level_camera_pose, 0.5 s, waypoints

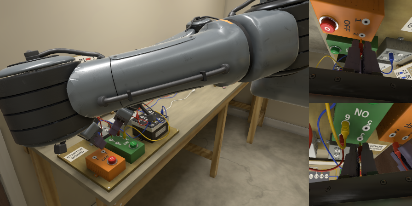R -146 434 676, -50 86 5, -11 0 -99, 10. L -181 435 599, 31 86 40, -80 2 59, 10. Base. Camera 1353, 0 43 90, 100 0 0
R464608419450586505489500401010 L455609400531586540420502559010 B500500500

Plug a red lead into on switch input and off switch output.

R464608419450586505489500401000 L455609400531586540420502559000
